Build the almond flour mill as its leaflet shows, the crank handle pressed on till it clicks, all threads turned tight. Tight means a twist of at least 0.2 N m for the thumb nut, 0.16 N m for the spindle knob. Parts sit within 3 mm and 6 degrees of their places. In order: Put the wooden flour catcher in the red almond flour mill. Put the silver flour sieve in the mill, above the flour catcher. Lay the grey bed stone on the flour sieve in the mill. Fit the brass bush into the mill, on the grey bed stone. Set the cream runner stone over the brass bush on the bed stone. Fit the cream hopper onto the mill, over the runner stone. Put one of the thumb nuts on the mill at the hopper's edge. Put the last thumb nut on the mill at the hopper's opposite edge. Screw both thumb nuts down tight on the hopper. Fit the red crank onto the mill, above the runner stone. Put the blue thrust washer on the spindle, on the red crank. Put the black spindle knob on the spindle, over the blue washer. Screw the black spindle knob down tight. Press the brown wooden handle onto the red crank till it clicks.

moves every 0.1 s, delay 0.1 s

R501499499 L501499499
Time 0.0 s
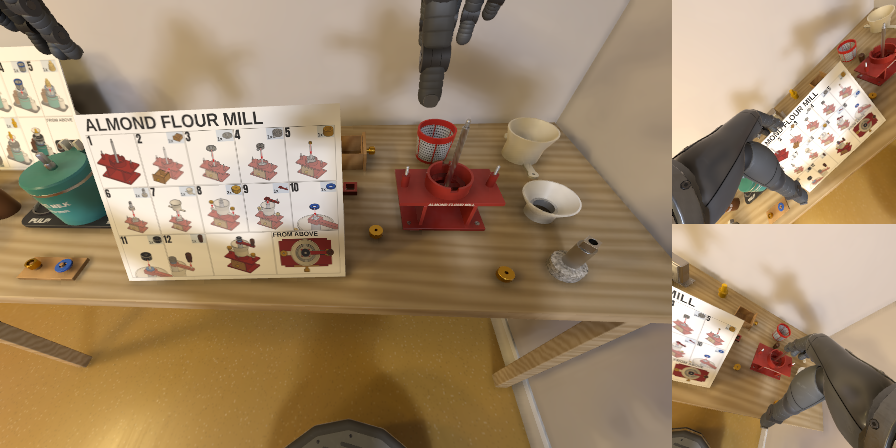C550 R519521311500600500525500597096t515488623i521606624m504606625r487607622l472604602e584492256 L431519311500600500475500403096t515512623i521394624m504394625r487393622l472396602e373512245

R501500499
hold
Re500496500 L501500499e498498499
Re501493499 Le496496499
R501499499e501491499 L501499499e496494498
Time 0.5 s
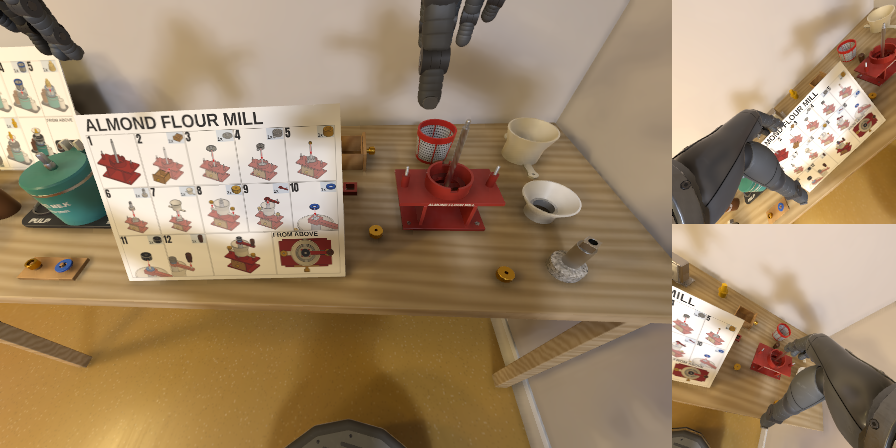C550 R519522311500600500525500597096t515488623i521606624m504606625r487607622l472604602e584492256 L431520311500600500475500403096t515512623i521394624m504394625r487393622l472396602e373512246

Re501492499 Le496494499
Re501490498 Le495493498
Re501488498 Le494492498
R501500499e501487498 Le494491498
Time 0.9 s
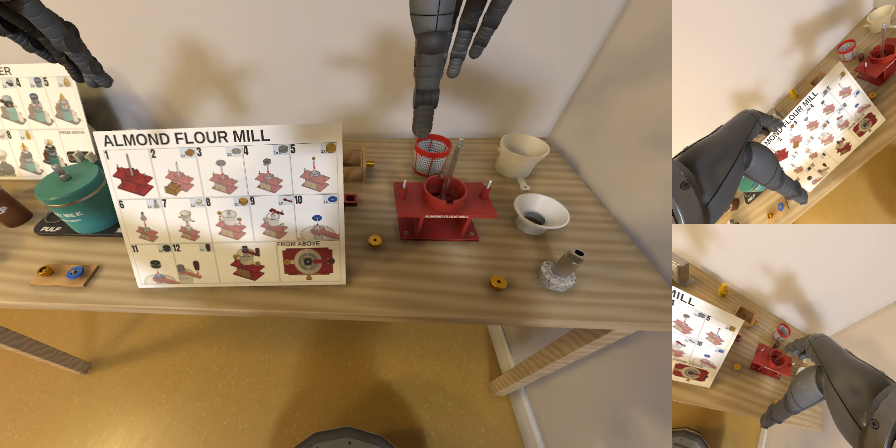C548 R520528315500600500525500597096t515488623i521606624m504606625r487607622l472604602e586495259 L432526315500600500475500403096t515512623i521394624m504394625r487393622l472396602e372515249

Re501486499 L501500499e494490498
Re501485499 Le494490498
Re501484499 Le494490498
Re500484499 Le494490499
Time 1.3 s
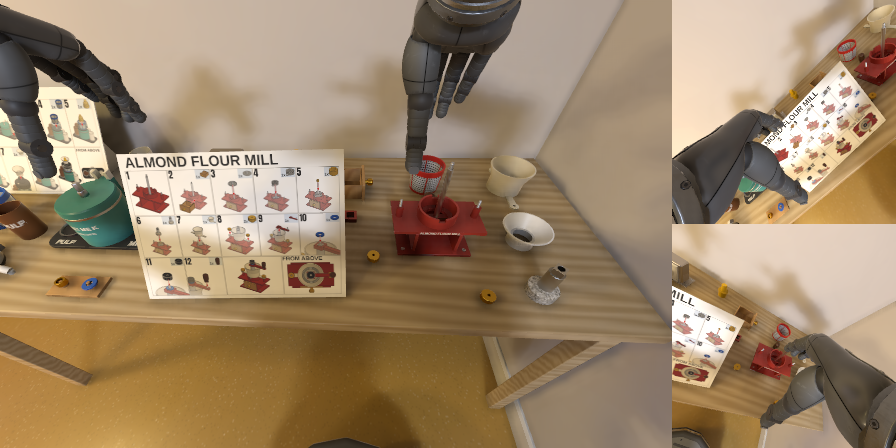C546 R522538320500600500525500597096t515488623i521606624m504606625r487607622l472604602e588499263 L434536320500600500475500403096t515512623i521394624m504394625r487393622l472396602e371521253

Re500484499 Le494490499
Re500484499 Le494491499
Re500484500 Le495491499
Re500484500 Le495491500
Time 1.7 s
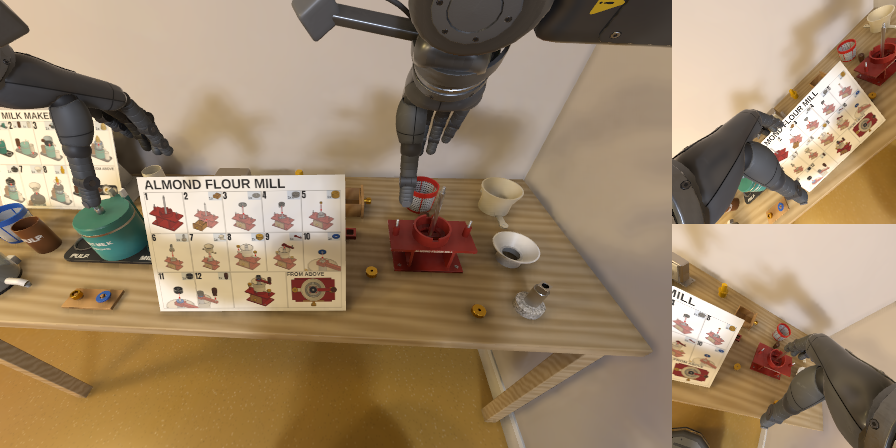C543 R523548325500600500525500597096t515488623i521606624m504606625r487607622l472604602e590503268 L435546325501600500475500403096t515512623i521394624m504394625r487393622l472396602e370527258

Re499484501 L501499500e495492500
Re499484501 Le495493501
Re499484501 Le496494501
Re499485502 L501499499e496496501
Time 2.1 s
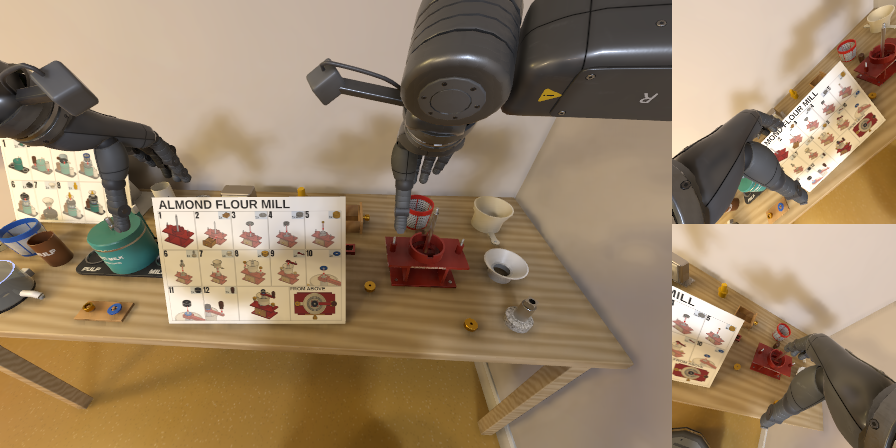C541 R524560330500600500525500597096t515488623i521606624m504606625r487607622l472604602e591507273 L436558330500600500475500403096t515512623i521394624m504394625r487393622l472396602e369534263

Re499485502 Le496497502
R501499499e499485503 Le497499503
Re498487503 Le498501504
R501499500e498490502 Le499504504
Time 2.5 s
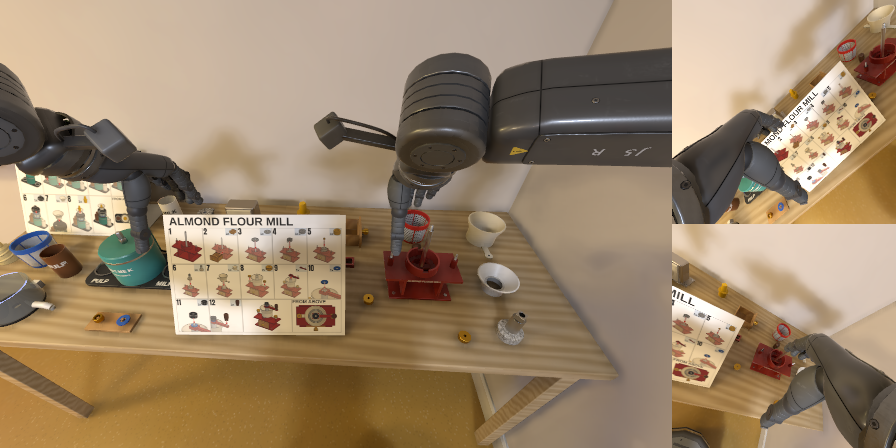C540 R525569332500600500525500597096t515488623i521606624m504606625r487607622l472604602e592511276 L437567333500600500475500403096t515512623i521394624m504394625r487393622l472396602e369542266

Re499492502 Le499505504
R501498499e499493502 L501498500e500506504
Re499494501 Le500505505
R501499499
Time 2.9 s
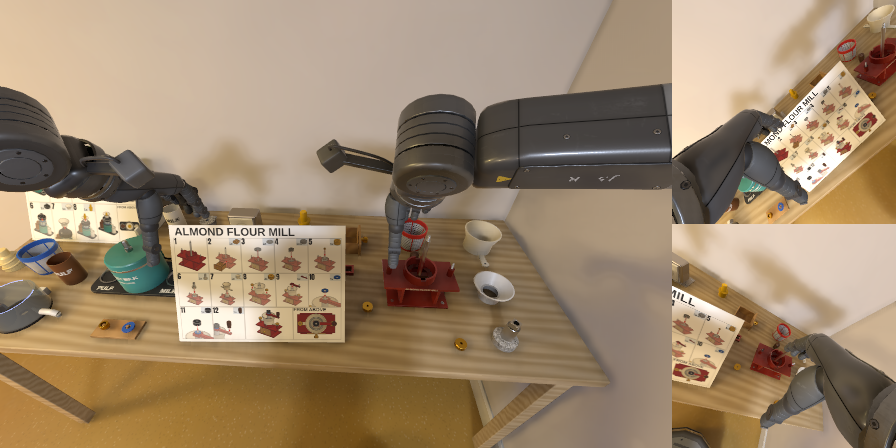C539 R525575334500600500525500597096t515488623i521606624m504606625r487607622l472604602e592513278 L437573334500600500475500403096t515512623i521394624m504394625r487393622l472396602e369549269

Re499497501 L501498499e500504501
hold
hold
hold
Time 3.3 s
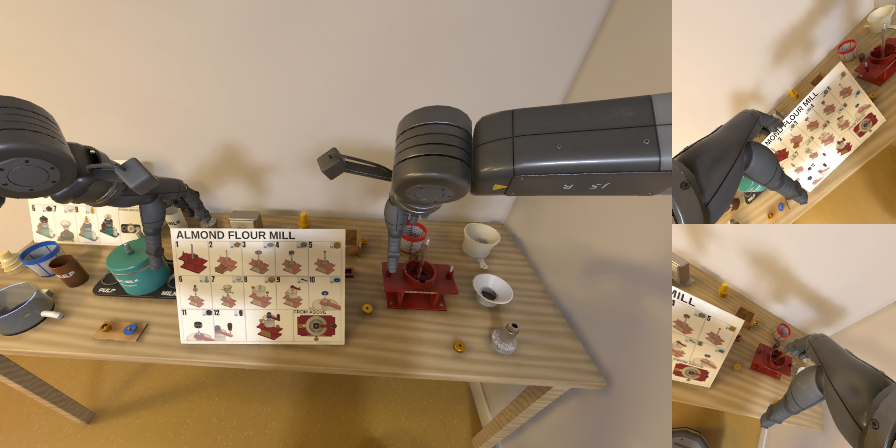C539 R526577334500600500525500597096t515488623i521606624m504606625r487607622l472604602e592514279 L437575334500600500475500403096t515512623i521394624m504394625r487393622l472396602e369552270

hold
hold
R500499499500500501500
R497501497499501504500
R492503494497502509500
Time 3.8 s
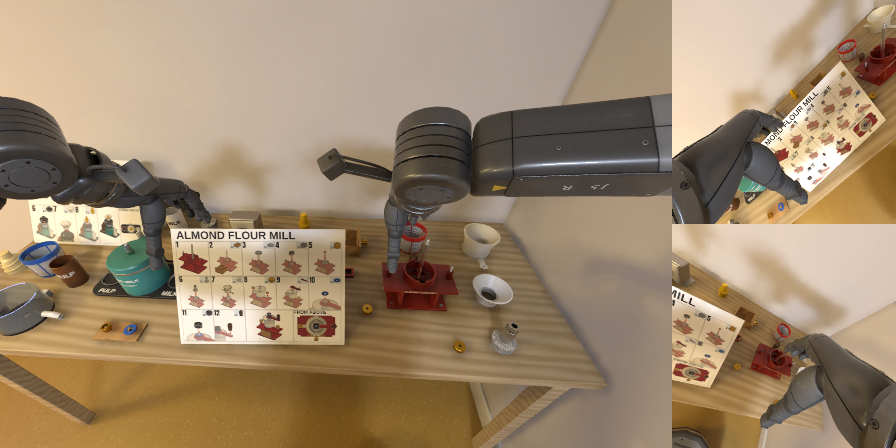C539 R525577334499600500525501597096t515488623i521606624m504606625r487607622l472604602e592514279 L437575334500600500475500403096t515512623i521394624m504394625r487393622l472396602e369552270

R486506491494504514500e505507502
R480507488491506520500e506510502
R474506484489508526500e509513502
R469503481486511531500e512517502
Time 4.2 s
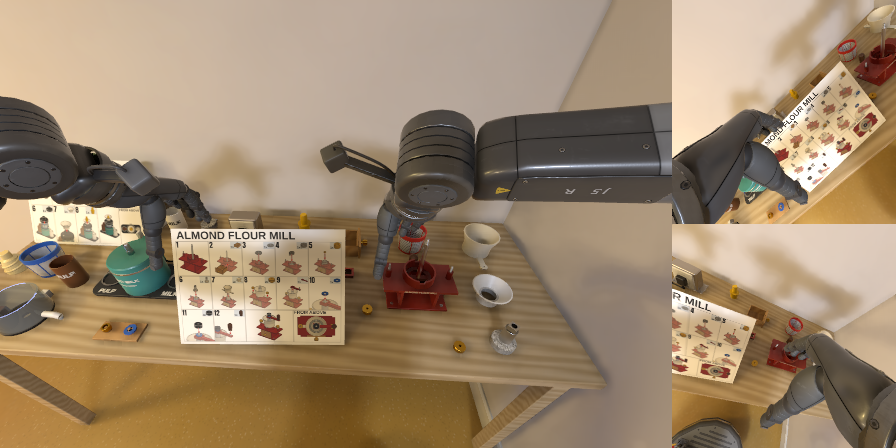C539 R519579331482598493529512595096t515488623i521606624m504606625r487607622l472604602e594517279 L437575334500600500475500403096t515512623i521394624m504394625r487393622l472396602e369552270

R465498478482514536500e514520502
R463492477477516540500e515525502
R464482479473519543500e517526500
R466472482468523546500e518529499
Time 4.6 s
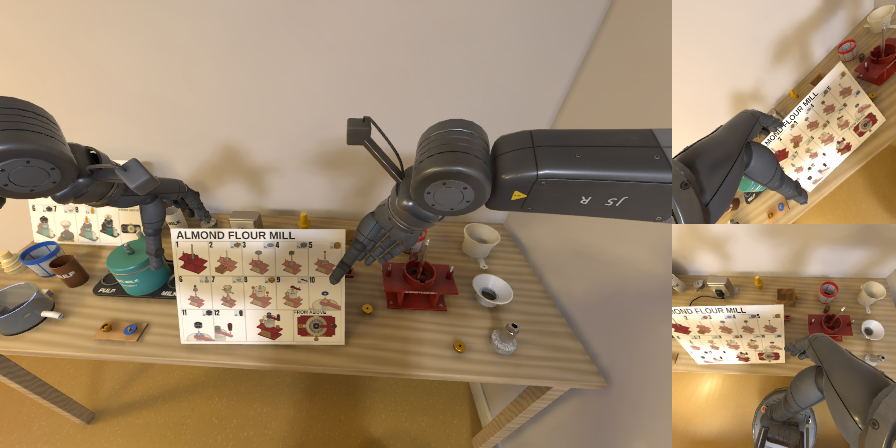C539 R503578322436574480531548582096t515488623i521606624m504606625r487607622l472604602e599525280 L437575334500600500475500403096t515512623i521394624m504394625r487393622l472396602e369552270

R471462487463526548500e519534498
R480454495457528550500e519536496
R492448505451529552500e520538493
R506445516446529553500
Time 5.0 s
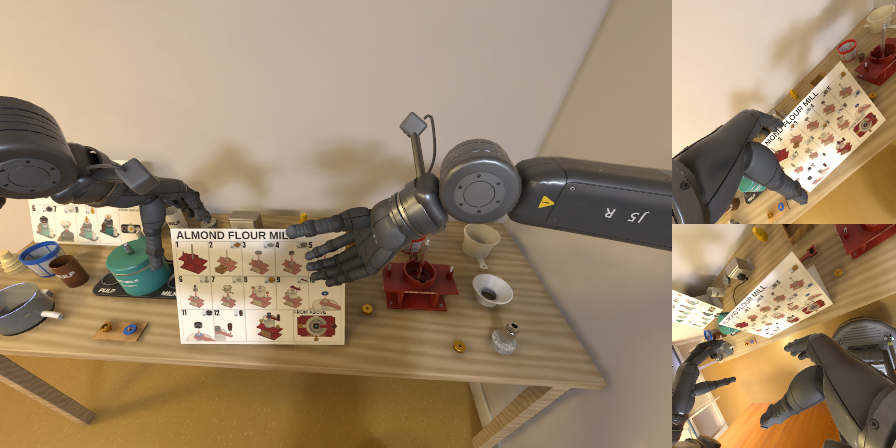C539 R489562318401509489504592538096t515488623i521606624m504606625r487607622l472604602e607537279 L437575334500600500475500403096t515512623i521394624m504394625r487393622l472396602e369552270

R522447526441529553500
R538456535438527554500
R552467542437526555500
R564481548437525557500
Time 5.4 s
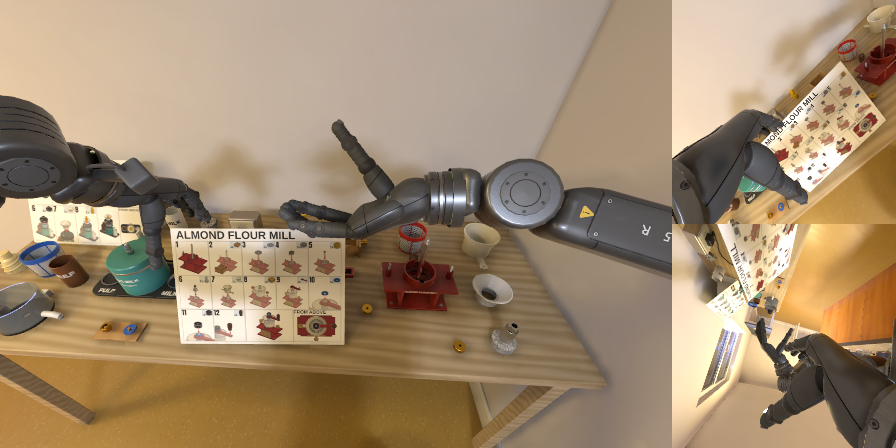C539 R497539329425453547438575476096t515488623i521606624m504606625r487607622l472604602e615551274 L437575334500600500475500403096t515512623i521394624m504394625r487393622l472396602e369552270

R570493549440524557500
R572505548445523555500
R571517544450524552500
R570531537452525550500
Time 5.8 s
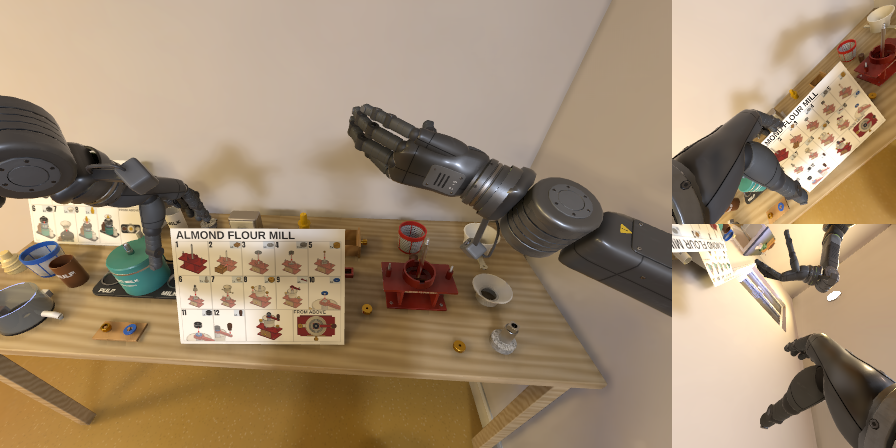C539 R525536351482480596404483478096t515488623i521606624m504606625r487607622l472604602e620564266 L437575334500600500475500403096t515512623i521394624m504394625r487393622l472396602e369553270

R566545527454525548500
R562554516455525545500
R555559506457524542500e501520489
R543555499460523536500e498516495
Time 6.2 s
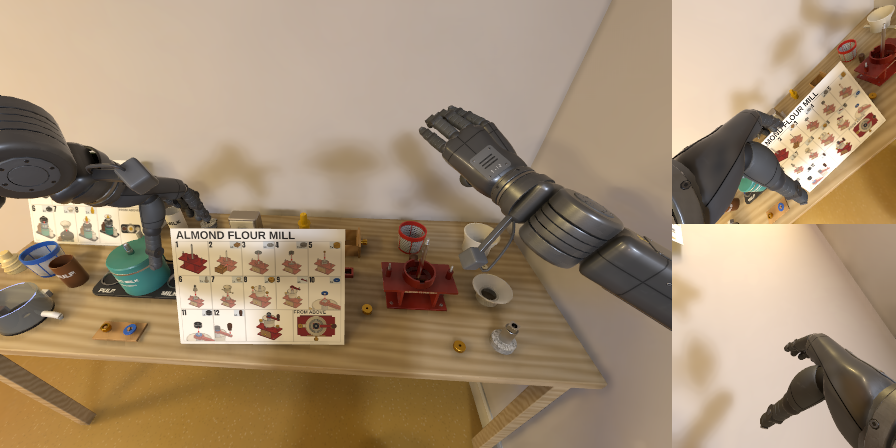C539 R556558362509550586446430546096t515488623i521606624m504606625r487607622l472604602e623574259 L437575334500600500475500403096t515512623i521394624m504394625r487393622l472396602e369553270

R528549496463520529500e494513503
R514539494466516522500e491508510
R504532492468511518500e488506514
R495522490471507514500e486503517
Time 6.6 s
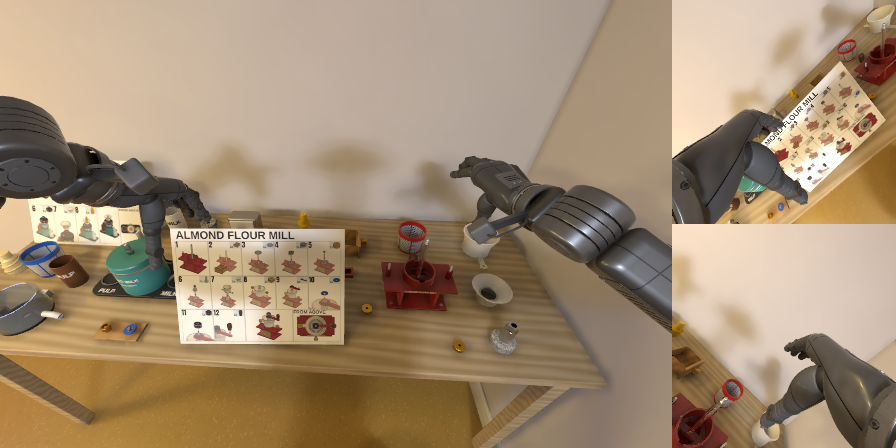C539 R565579359499587550488451586096t515488623i521606624m504606625r487607622l472604602e619578262 L437575334500600500475500403096t515512623i521394624m504394625r487393622l472396602e369553270

R489514490475502511500e485501519
R485507490479498508500e485499519
R484503490481496506500e485499518
R484500489484495505500e486498516
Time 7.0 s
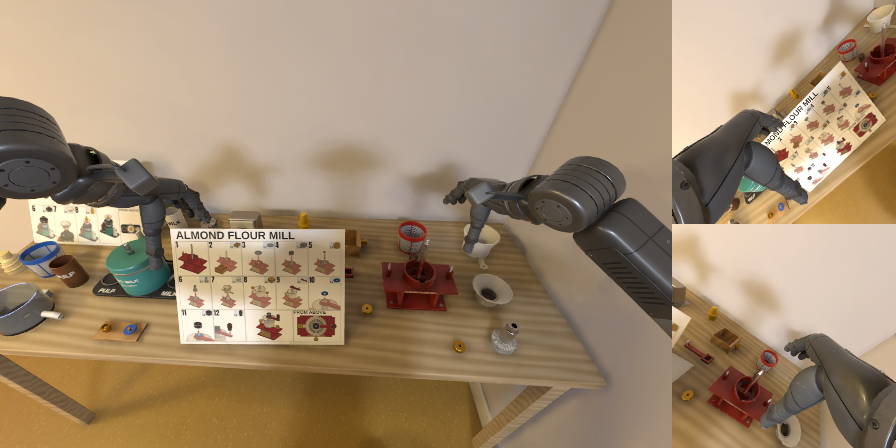C539 R561585355487597521496478597096t515488623i521606624m504606625r487607622l472604602e615579267 L437575334500600500475500403096t515512623i521394624m504394625r487393622l472396602e369553270

R485499490487495504500e489497513
R489498491491496503500e491498510
R493497494494497502500
R496498496496498501500
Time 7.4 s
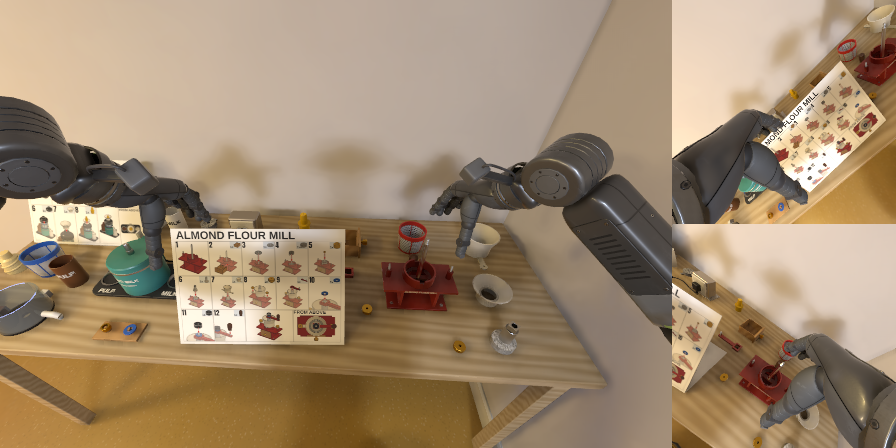C539 R554585350481598502490497599096t515488623i521606624m504606625r487607622l472604602e611578273 L437575334500600500475500403096t515512623i521394624m504394625r487393622l472396602e369553270

R499499498
hold
hold
hold
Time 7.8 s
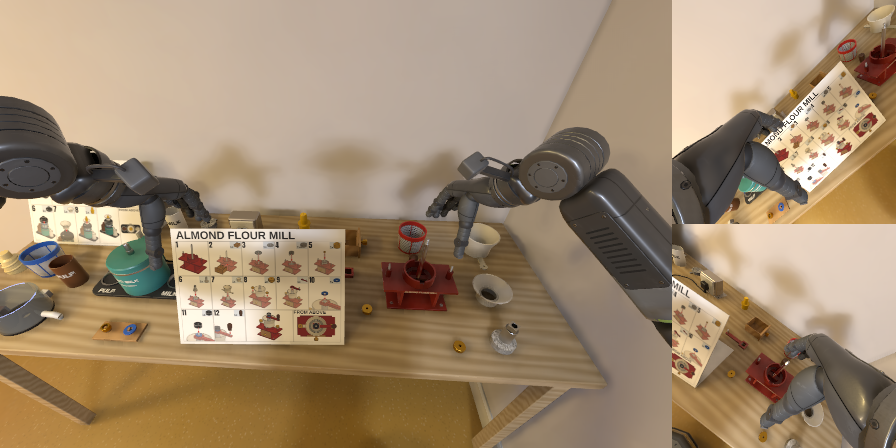C539 R553585349480598498489500599096t515488623i521606624m504606625r487607622l472604602e609578274 L437575334500600500475500403096t515512623i521394624m504394625r487393622l472396602e369553270

hold
hold
R502499498
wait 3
Rm500499500
Ri498500500m500485500r500492501l500499501
Ri496500500m500453485r500462496l502480507
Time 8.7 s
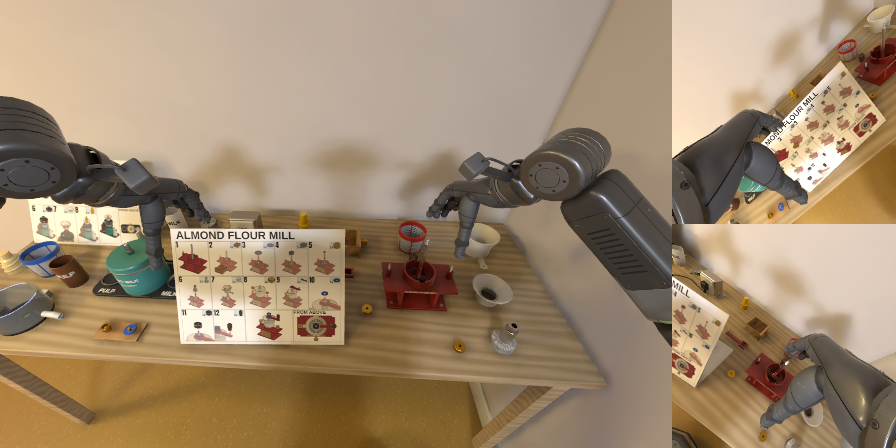C539 R553585349480598498489500599096t515488623i521606624m504606625r487607622l472604602e610578274 L437575334500600500475500403096t515512623i521394624m504394625r487393622l472396602e369553270

Ri495500500m501446465r502438471l505448498
Rm502460454r502448450l507439471
Ri498500500m502484466r503476452l505461452
Rl502488465
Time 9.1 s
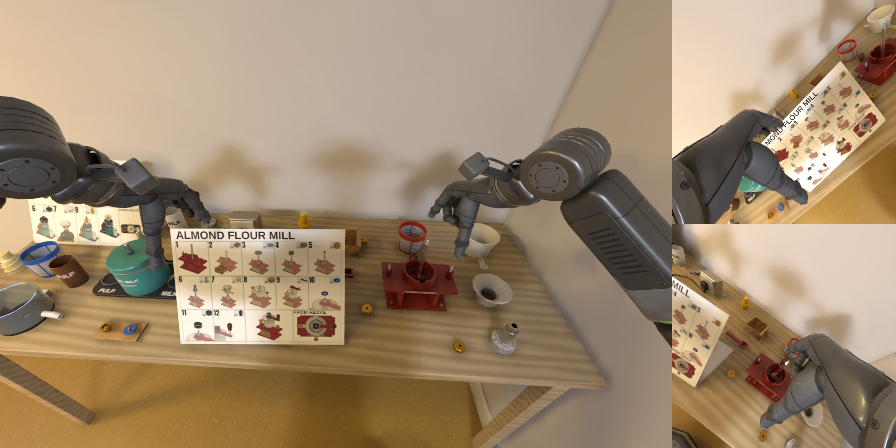C539 R553585349480598498489500599074t515488623i516604624m505548591r489544592l477550598e610578274 L437575334500600500475500403096t515512623i521394624m504394625r487393622l472396602e369553270

Rl500500484
Rm500500498l500501495
Rm500500499 Lm500501500
Li498500500m500515500r500508501l500501501
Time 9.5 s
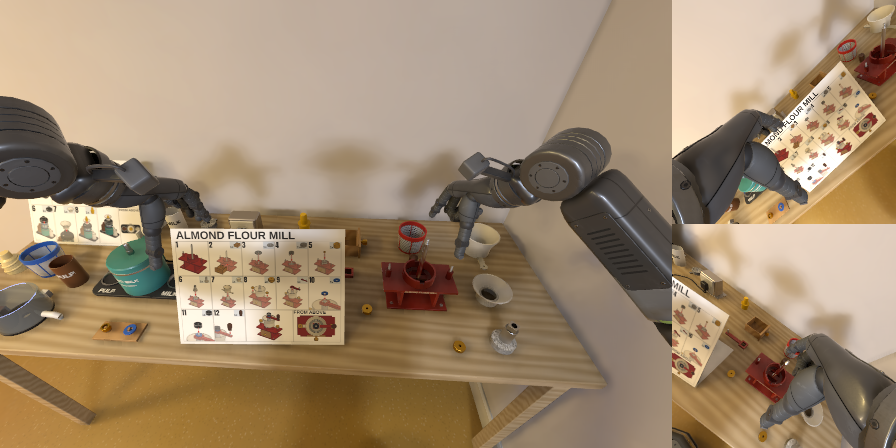C539 R553585349480598498489500599072t515488623i515606624m506544575r490540567l478538561e610578274 L437575334500600500475500403096t515512623i521394624m504394625r487393622l472396602e369553270

Li496500500m500547485r500538496l502520507
Li495500500m501554465r502562471l505552498
Lm502539454r503552451l507561471
Li498500500m502516466r503524452l505539452
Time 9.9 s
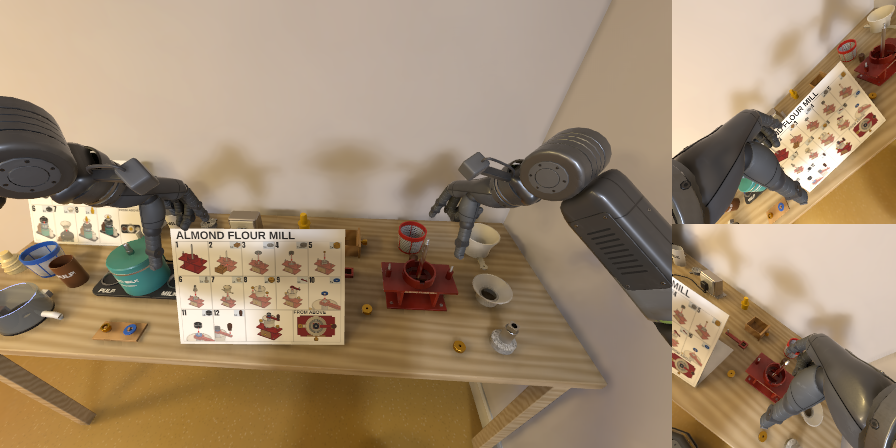C539 R553585349480598498489500599072t515488623i515606624m506544574r490540566l478539560e610578274 L437575334500600500475500403080t515512623i517394624m504440609r487436614l474422609e369553270

Lr501504474l502512465
Ll500499484
Lm500500498r500500498
Lt500495501i500505501m500500499l500499497
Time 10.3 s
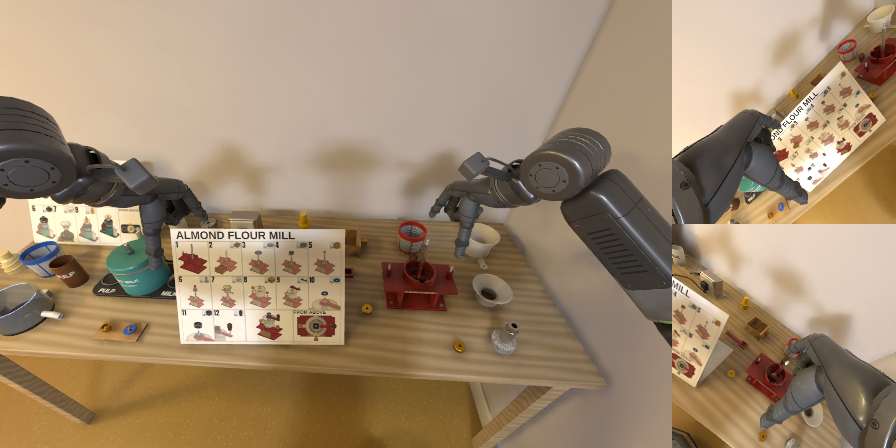C539 R553585349480598498489500599072t515488623i515606624m506544574r490540566l478539560e610578274 L437575334500600500475500403072t515512623i515395624m506456575r490460567l478461562e369553270

Lt500489502i500511502
Lt500488501i500512501
Lt500488500i500513500
Lt500490500i500511500
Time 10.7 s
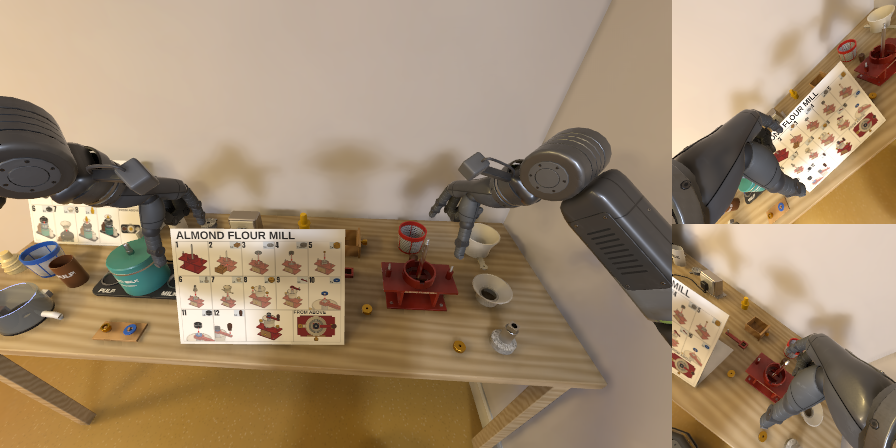C539 R553585349480598498489500599072t515488623i515606624m506544574r490540566l478539560e610578274 L437575334500600500475500403054t515500625i515407626m506456574r490460566l478461560e369553270

Lt500489500i500512500
Lt500488500i500512500
Lt500490500i500511500
Lt500491500i500505500
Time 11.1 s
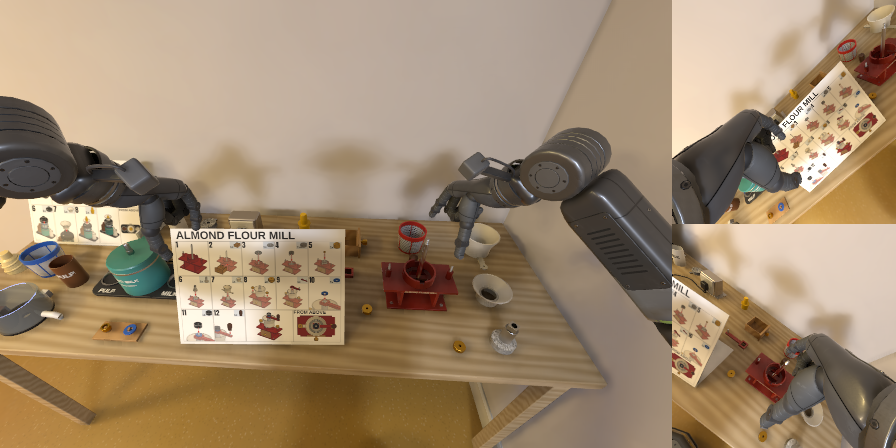C539 R553585349480598498489500599072t515488623i515606624m506544574r490540566l478539560e610578274 L437575334500600500475500403032t515486625i515423625m506456574r490460566l478461560e369553270

Lt500502500
Lt501491498i501513497m500500499r500500498l501500499
Lt500499500i500502500m499500500r500500499l501500500
Lt500497500i500501500m500500501
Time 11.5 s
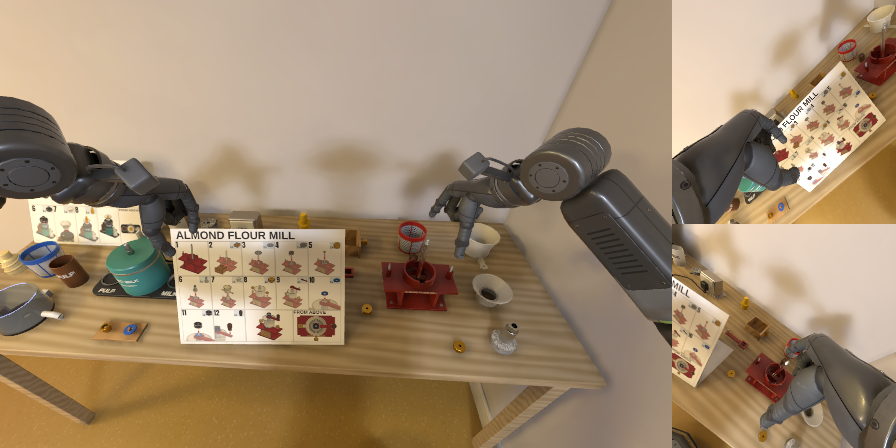C539 R553585349480598498489500599072t515488623i515606624m506544574r490540566l478539560e610578274 L437575334500600500475500403024t515482624i516429625m506456574r490460566l479461560e369553270

Li499495501m500500501r500500501
hold
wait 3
L502498498
hold
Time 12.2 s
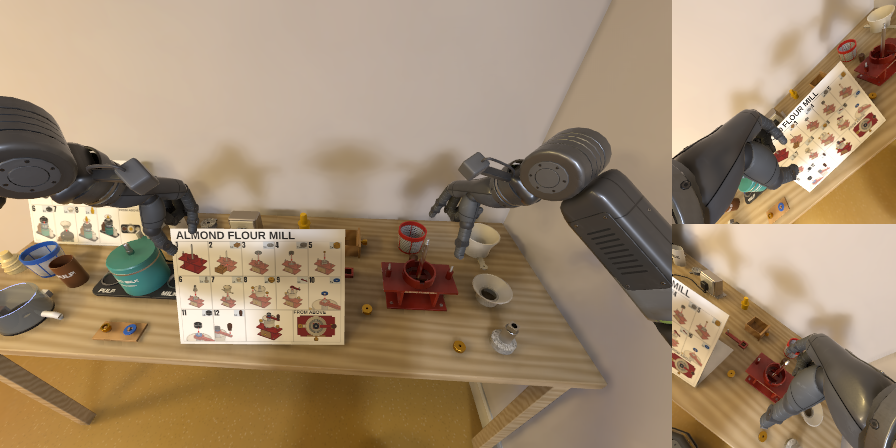C539 R553585349480598498489500599072t515488623i515606624m506544574r490540566l478539560e610578274 L437575334500600500475500403022t516479624i515429625m506456575r490460566l479461560e369553270

hold
hold
B501502499
B503508498
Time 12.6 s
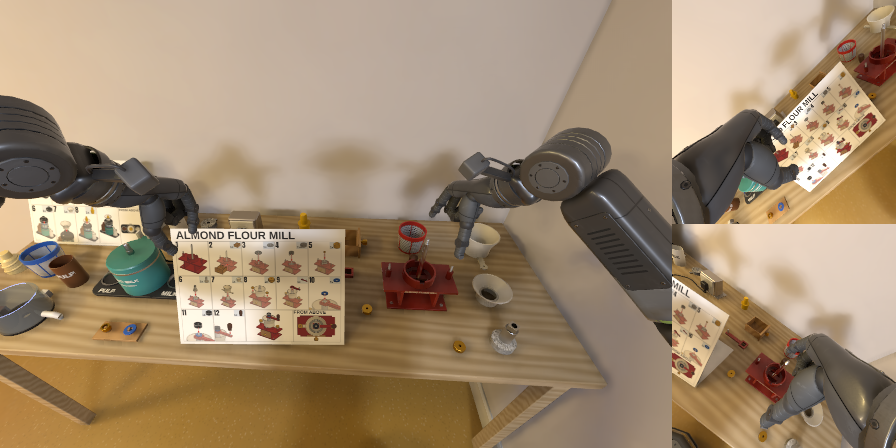C539 R553585349480598498489500599072t515488623i515606624m506544574r490540566l478539560e610578274 L437574334500600500475500403022t516479624i515429625m506456575r490460566l479461560e369552270

B507517495
R499499501 B511527492
B516536489
B519544487
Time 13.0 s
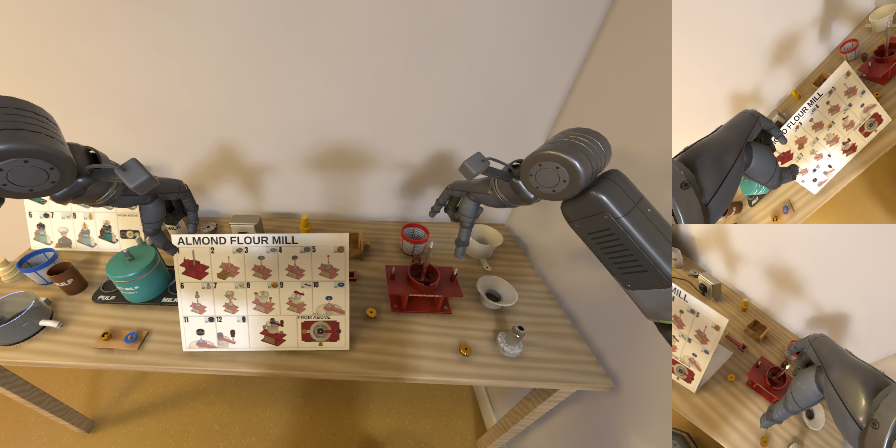C539 R553585349479598498489500599072t515488623i515606624m506544574r490540566l478539560e610578274 L437574334500600500475500403022t516479624i515429625m506456575r490460566l479461560e369552269

B522550485
B523555483
B525559482
B526561481
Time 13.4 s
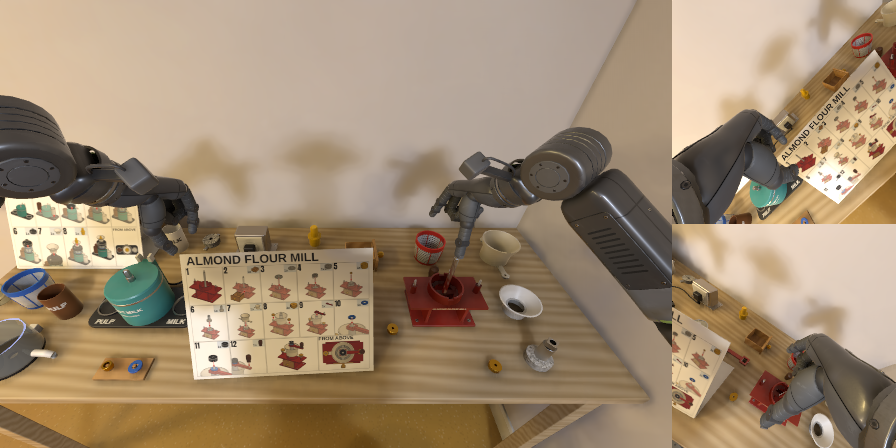C539 R553585349480598498489500599072t515488623i515606624m506544574r490540566l478539560e612578273 L437574334500600500475500403022t516479624i515429625m506456575r490460566l479461560e371552267

B527562481
B526561481
B526559482
B524555483
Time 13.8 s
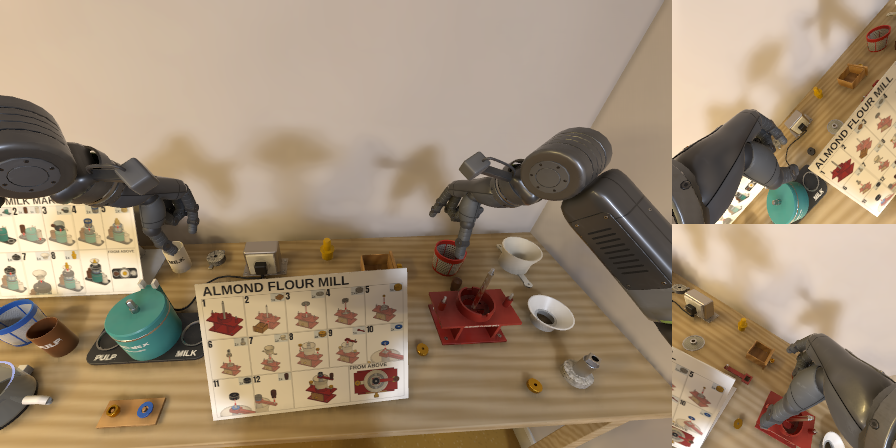C539 R553585349480598498489500599072t515488623i515606624m506544574r490540566l478539560e610578273 L438575334501600500475500403022t516479624i515429625m506456575r490460566l479461560e369552270

B521550485
R503499498500500501500 B518544487
L503497497 B516537489
B512528491
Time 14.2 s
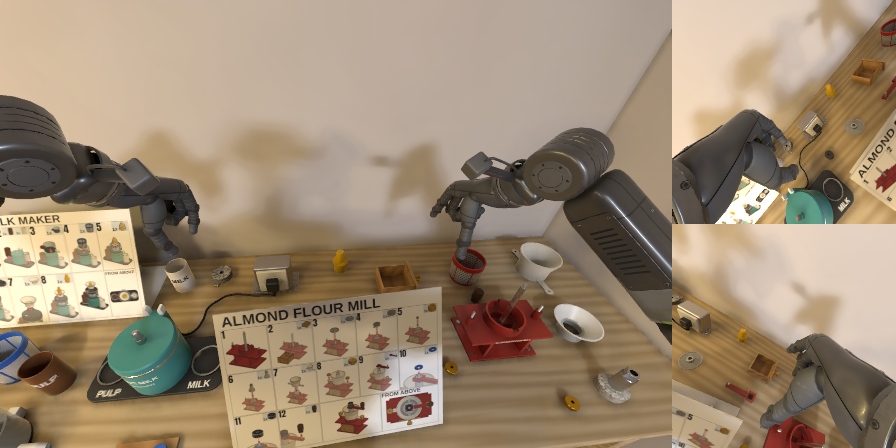C539 R554585349479598497488500599072t515488623i515606624m506544574r490540566l478539560e612578272 L438575334500600500475500403022t516479624i515429625m506456575r490460566l479461560e371551267

B508519494
B504509497
hold
hold
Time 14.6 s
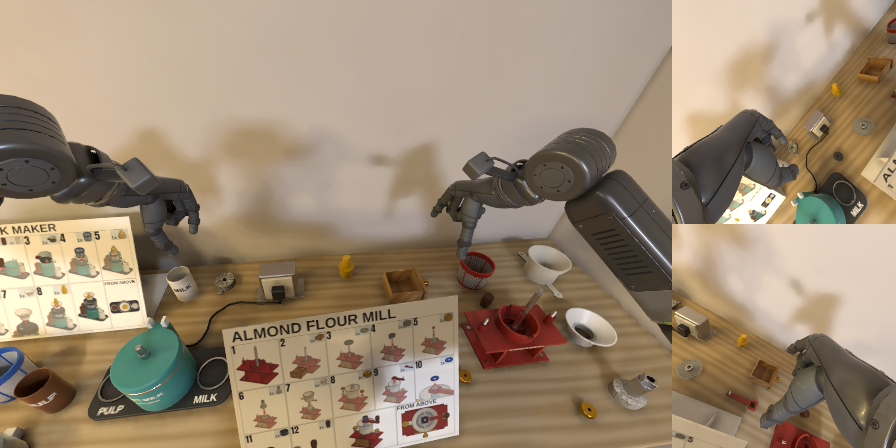C539 R554585348479598497488500599072t515488623i515606624m506544574r490540566l478539560e611578272 L438574334501600500475500403022t516479624i515429625m506456575r490460566l479461560e370550269

hold
hold
hold
hold
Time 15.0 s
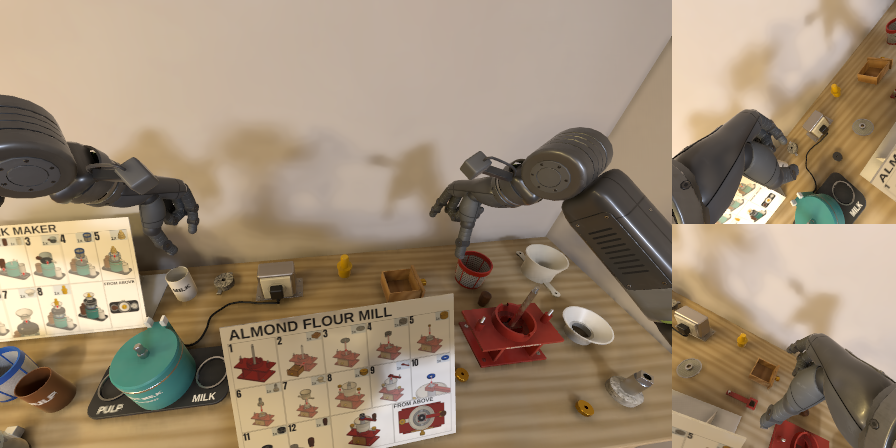C539 R553585349479598498489500599072t515488623i515606624m506544574r490540566l478539560e609578274 L437574334500600500475500403022t516479624i515429625m506456575r490460566l479461560e368552270

hold
hold
R502506502
R502516508
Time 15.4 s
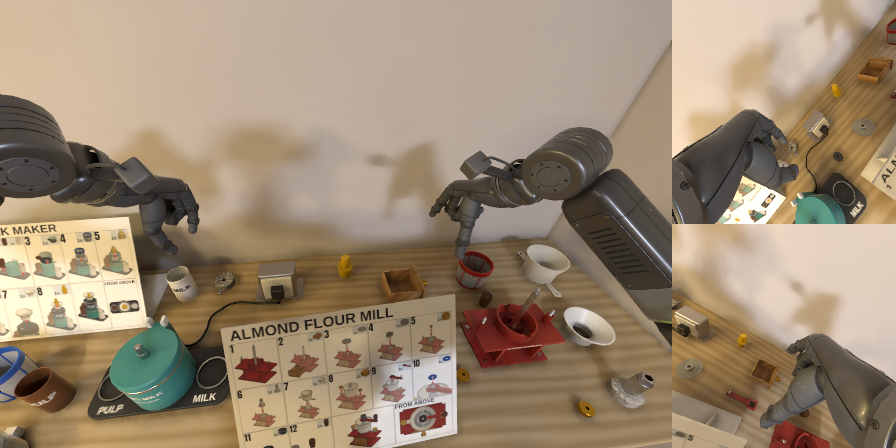C539 R553585349479598498489500599072t515488623i515606624m506544574r490540566l478539560e610578274 L438574334500600500475500403022t516479624i515429625m506456575r490460566l479461560e369552270

R502532517
R503545524
R504554529
R505558532
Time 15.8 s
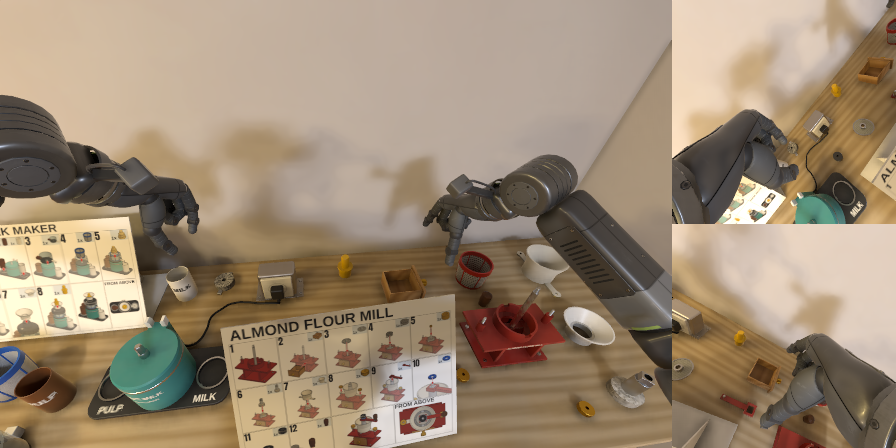C539 R554599357479598497488500599072t515488623i515606624m506544574r490540566l478539560e608583274 L438574334500600500475500403022t516479624i515429625m506456575r490460566l479461560e369552270

R505560533
R505559532501500500500
R504560532
R504558531
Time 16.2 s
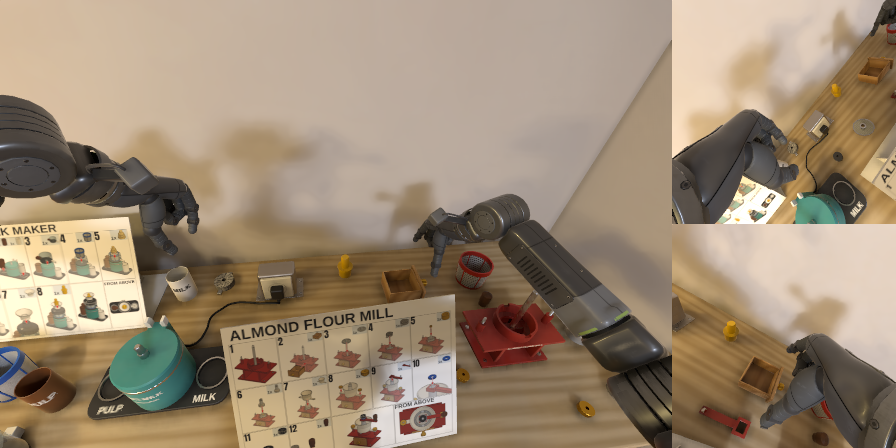C539 R556626372479598497488501599072t515488623i515606624m506544574r490540566l478539560e597592277 L438574334500600500475500403022t516479624i515429625m506456575r490460566l479461560e369552270

R504552526
R504542519501500500500
R503530511
R501520504
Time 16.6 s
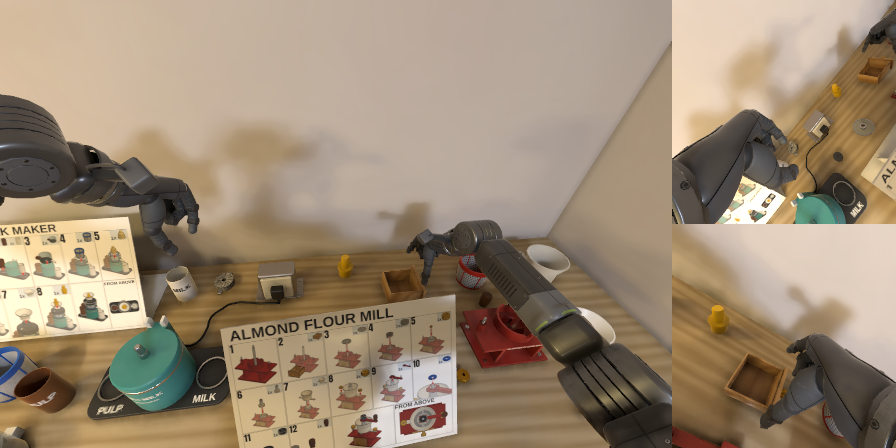C539 R557645380479598497487501599072t515488623i515606624m506544574r490540566l478539560e587595281 L438574334500600500475500403022t516479624i515429625m506456575r490460566l479461560e369552269

R501509500
R501503499
hold
hold
hold
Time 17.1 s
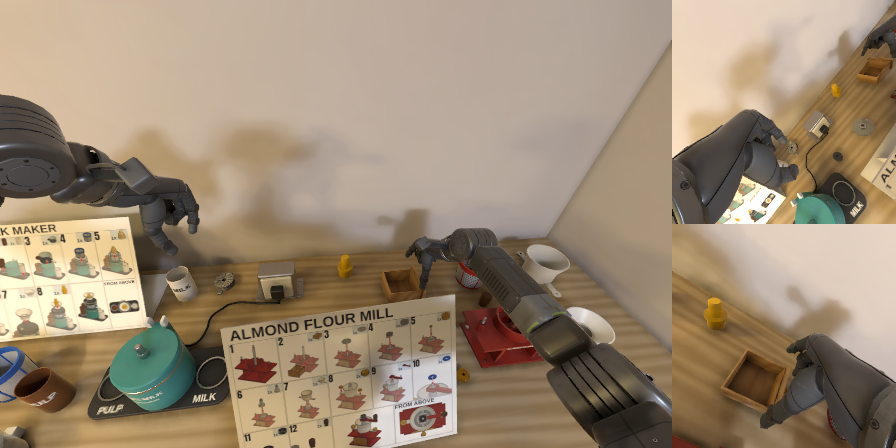C539 R557647380479598497488500599072t515488623i515606624m506544574r490540566l478539560e586595281 L438574334500600500475500403022t516479624i515429625m506456575r490460566l479461560e369551270

hold
hold
R500498499
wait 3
R501508499
R502516498
R502522498
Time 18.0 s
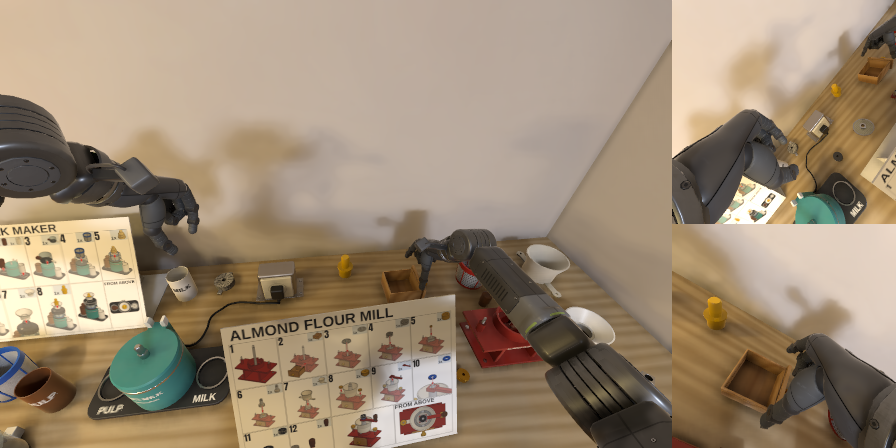C539 R557651380479598497488500599072t515488623i515606624m506544574r490540566l478539560e585596281 L438574334500600500475500403022t516479624i515429625m506456575r490460566l479461560e369552270

R502521499
R501519499
R501515499
R501508499
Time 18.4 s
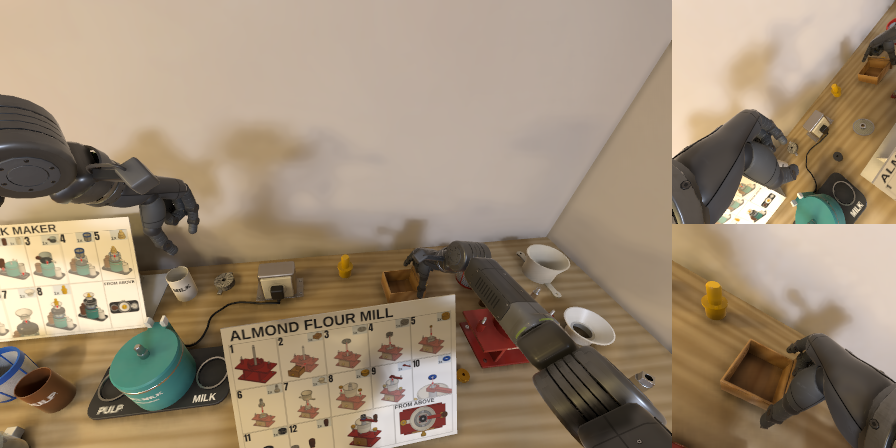C539 R557659380479598497488500599072t515488623i515606624m506544574r490540566l478539560e581598281 L438574334500600500475500403022t516479624i515429625m506456575r490460566l479461560e369552270

hold
R500499499
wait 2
Rt500505501i500496501
hold
Rt500505501i500495501
Rt500507501i500492501
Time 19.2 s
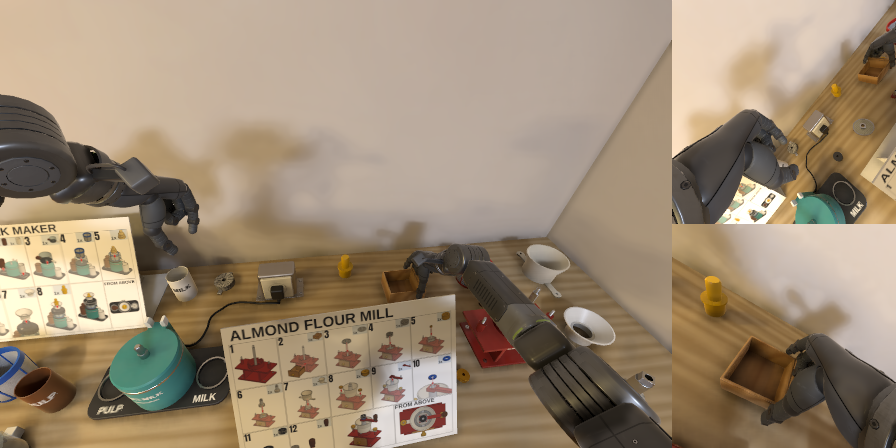C539 R557659380479598497488500599065t515492624i515602625m506544574r490540566l478539560e581598281 L438574334500600500475500403022t516479624i515429625m506456575r490460566l479461560e369551270

R501499499t500506500
Rt500505500i500497500
Rt499500500
Rt500513502i500485502m500500498r500501498l501500498
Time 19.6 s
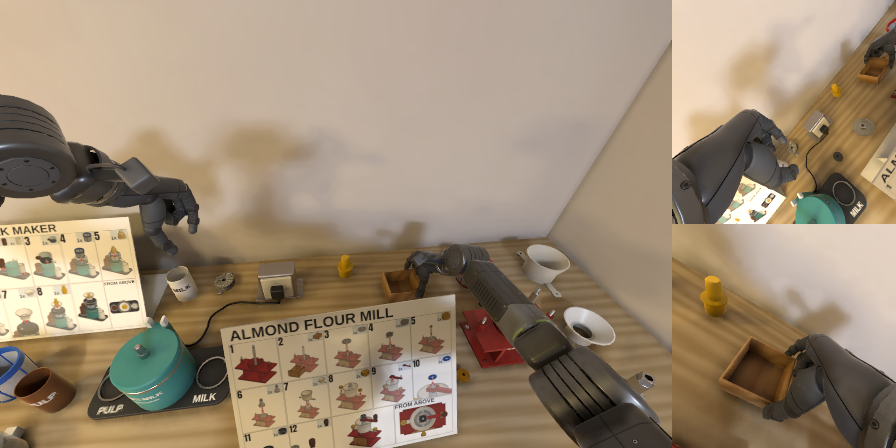C539 R557659380479598497488500599057t515498624i515596625m506544574r490540566l478539560e581598281 L438574334500600500475500403022t516479624i515429625m506456575r490460566l479461560e369551270

Rt501528501i501471500m500500497r500500497l501500497
Rt502538498i502462497m500500497r500500497
R501494499t502538498m500500497r500500497l501500497 L503502499500503499500
R501486499t502538497m500500497r500500497 L506507500499508497500
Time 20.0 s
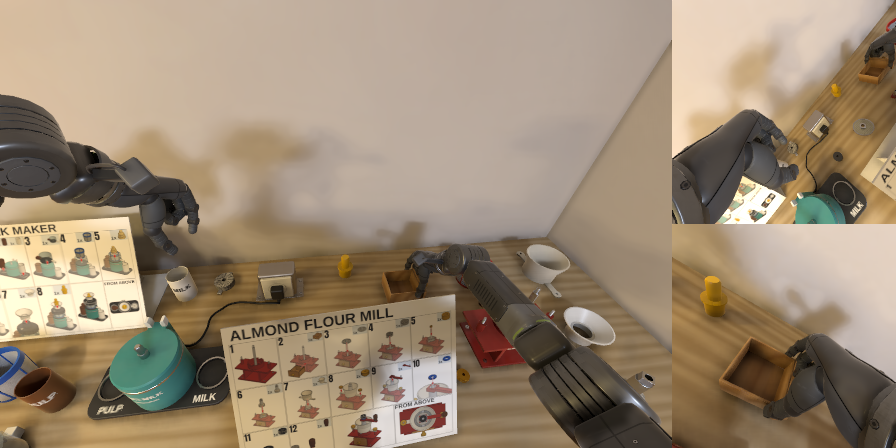C539 R557659380479598497488500599054t515499625i515593626m506544571r490540563l479539557e581598281 L438575334501600500474500404022t516479624i515429625m506456575r490460566l479461560e369553270

R502476498m500500497r500500497l500500498e514493498 L512516502498512494500
R505468496m500500497r500500497l500500498e520492496 L517526504497514493500
R512458490e529492491 L522534505497512492500
R520450481500501501500m500500497r500501497l500501498e537493484 L523536505497507493500e504520506
